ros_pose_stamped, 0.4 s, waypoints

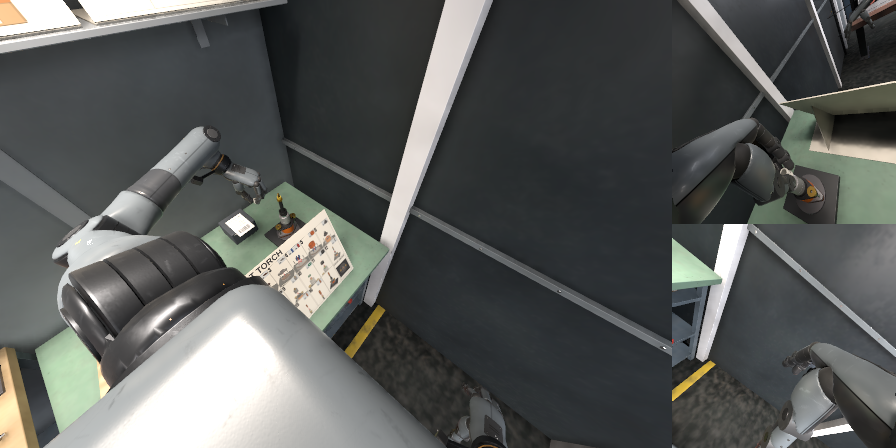R 289 -199 943, 0 1 -100, 100 0 0, 96, tips 17 -13 122, 29 106 123, 6 107 125, -18 107 121. L 348 616 1101, 0 -2 -100, -72 70 -2, 6, tips 16 -34 123, 24 -55 125, 6 -58 125, -13 -41 60. Base. Head 40 52. Camera 111 49 1654, 47 40 -78, 64 -77 0
right_pose: {position: {x: 0.2889, y: -0.1992, z: 0.9427}, orientation: {x: -0.708, y: -0.706, z: -0.003, w: 0.003}}
right_gripper: {position: 0.0960}
right_thumb: {thumb_x: 0.0168, thumb_y: -0.0128, thumb_z: 0.1219}
right_index: {index_x: 0.0291, index_y: 0.1060, index_z: 0.1235}
right_middle: {middle_x: 0.0056, middle_y: 0.1071, middle_z: 0.1246}
right_ring: {ring_x: -0.0180, ring_y: 0.1069, ring_z: 0.1211}
left_pose: {position: {x: 0.3483, y: 0.6156, z: 1.1009}, orientation: {x: 0.388, y: -0.921, z: 0.011, w: 0.003}}
left_gripper: {position: 0.0063}
left_thumb: {thumb_x: 0.0162, thumb_y: -0.0338, thumb_z: 0.1231}
left_index: {index_x: 0.0242, index_y: -0.0552, index_z: 0.1251}
left_middle: {middle_x: 0.0056, middle_y: -0.0580, middle_z: 0.1245}
left_ring: {ring_x: -0.0133, ring_y: -0.0414, ring_z: 0.0601}
base: {forward: 0.0000, left: 0.0000, turn_left: 0.000}
head: {pan: 0.698, tilt: 0.900}

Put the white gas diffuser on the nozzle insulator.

right_pose: {position: {x: 0.2873, y: -0.1994, z: 0.9432}, orientation: {x: -0.708, y: -0.707, z: -0.008, w: -0.001}}
right_thumb: {thumb_x: 0.0168, thumb_y: -0.0127, thumb_z: 0.1219}
right_index: {index_x: 0.0291, index_y: 0.1059, index_z: 0.1235}
right_middle: {middle_x: 0.0056, middle_y: 0.1070, middle_z: 0.1246}
right_ring: {ring_x: -0.0180, ring_y: 0.1068, ring_z: 0.1211}
left_pose: {position: {x: 0.3464, y: 0.6156, z: 1.1014}, orientation: {x: 0.391, y: -0.920, z: 0.012, w: 0.001}}
left_gripper: {position: 0.0000}
left_thumb: {thumb_x: 0.0171, thumb_y: -0.0375, thumb_z: 0.1223}
left_index: {index_x: 0.0235, index_y: -0.0523, index_z: 0.1246}
left_middle: {middle_x: 0.0056, middle_y: -0.0564, middle_z: 0.1236}
left_ring: {ring_x: -0.0133, ring_y: -0.0414, ring_z: 0.0600}
base: {forward: 0.0821, left: -0.0003, turn_left: -0.006}
